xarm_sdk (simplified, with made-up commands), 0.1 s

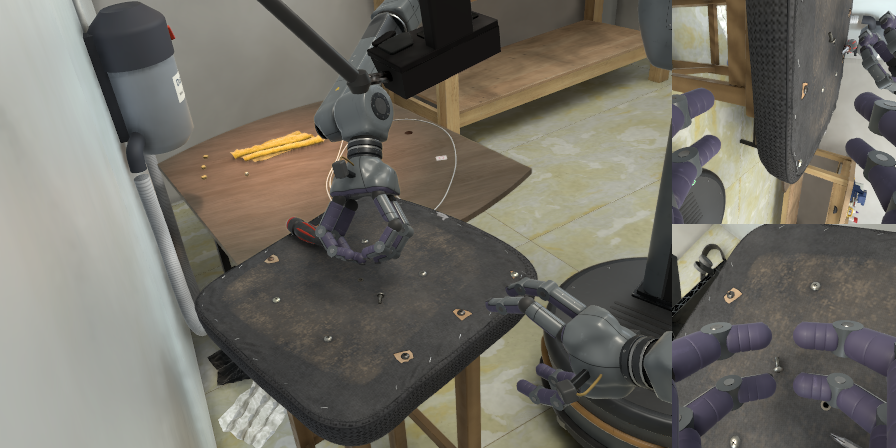R 706 -282 270, 58 43 -70, 40 -89 -21, 14, tips 22 -17 156, 22 16 156, -22 16 156, -22 -16 156. L 659 -21 221, -10 -90 -42, -5 -42 91, 114, tips 22 67 176, 22 -67 176, -22 -67 176, -22 67 176. Camera 1243 319 873, -53 -65 -54, -71 69 -14
right.set_servo_cartesian([706.0, -282.3, 269.8, -162.9, -43.2, 12.4])
right.set_gripper_position(81)
right.move_thumb(22.5, -17.3, 155.6)
right.move_index(22.1, 16.3, 155.8)
right.move_middle(-22.1, 16.1, 156.2)
right.move_ring(-22.1, -16.1, 156.1)
left.set_servo_cartesian([658.8, -21.0, 221.4, 115.0, 0.1, -6.5])
left.set_gripper_position(641)
left.move_thumb(21.9, 66.6, 176.1)
left.move_index(22.1, -66.6, 175.8)
left.move_middle(-22.1, -66.7, 176.1)
left.move_ring(-22.1, 66.7, 176.3)

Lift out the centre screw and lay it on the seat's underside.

right.set_servo_cartesian([702.0, -302.9, 278.9, -157.5, -37.3, 3.4])
right.set_gripper_position(41)
right.move_thumb(22.5, -15.1, 155.6)
right.move_index(22.1, 11.4, 155.8)
right.move_middle(-22.1, 11.1, 156.2)
right.move_ring(-22.1, -11.1, 156.1)
left.set_servo_cartesian([661.1, -2.3, 254.2, 114.9, 0.2, -6.7])
left.set_gripper_position(645)
left.move_thumb(21.9, 66.7, 176.1)
left.move_index(22.1, -67.0, 175.8)
left.move_middle(-22.1, -66.3, 176.3)
left.move_ring(-22.1, 66.9, 176.2)
